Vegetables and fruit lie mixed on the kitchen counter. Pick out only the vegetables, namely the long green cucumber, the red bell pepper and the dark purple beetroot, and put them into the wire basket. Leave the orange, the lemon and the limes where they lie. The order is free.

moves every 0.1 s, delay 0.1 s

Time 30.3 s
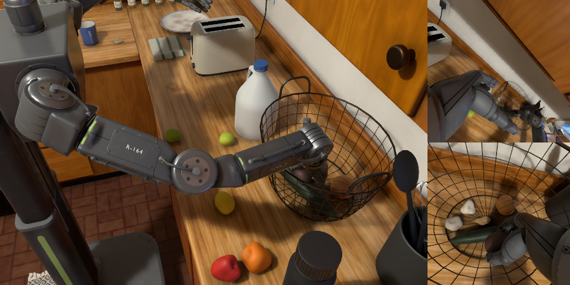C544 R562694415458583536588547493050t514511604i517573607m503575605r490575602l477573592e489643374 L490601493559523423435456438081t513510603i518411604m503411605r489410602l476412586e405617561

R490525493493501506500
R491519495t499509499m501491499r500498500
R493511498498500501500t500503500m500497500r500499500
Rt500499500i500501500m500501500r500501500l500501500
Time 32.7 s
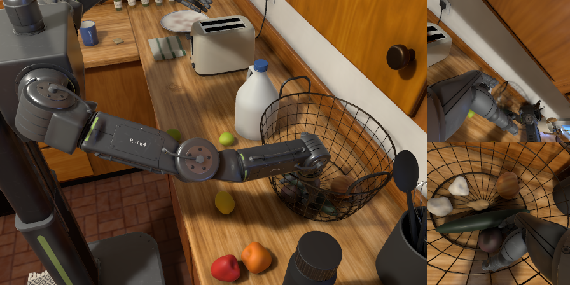C544 R558705412450582529583555488072t513499605i518586605m503581606r489581602l477581590e489643380 L490601493559523422435456438081t513510603i518411604m503411605r489410602l476412586e405617561

R499497499
R501487500501500498500i500498501
R505474500502501496500i500497501
R509461499504502491500i500496501e501492473
R512453497507503487500i500496500e500487462
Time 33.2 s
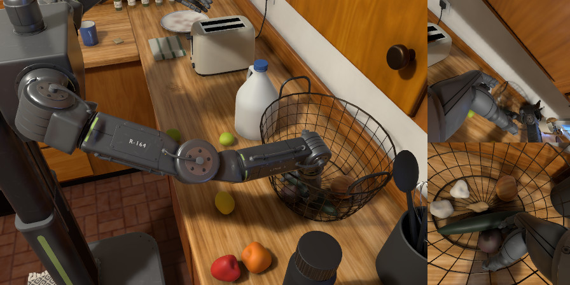C544 R560700413452583530584553488070t513499605i518583606m503581606r489581602l477581590e489642376 L490601493559523422435456438081t513510603i518411604m503411605r489410602l476412586e405617561

R510452496509504483500e496490455
R508455494511504481500t500495500i500504500m501504500r501504500l500504498
R505458492511505480500t500491499i500509499m501509500r501507500l500507496
R503460490511505480500
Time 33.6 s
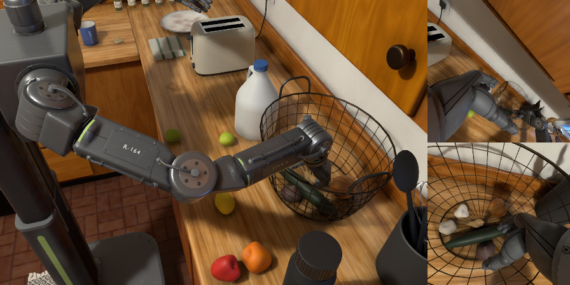C544 R564686412468587538592538488071t513498605i518581606m503581606r489581602l477581589e488640364 L490601492559523422435456438081t513510603i518411604m503411605r489410602l476412586e405617561

R498459487510506480500i500504499r500506500l499505497
R492458483509507480500
R483456477508510480500
R473456471506511481500t500499500
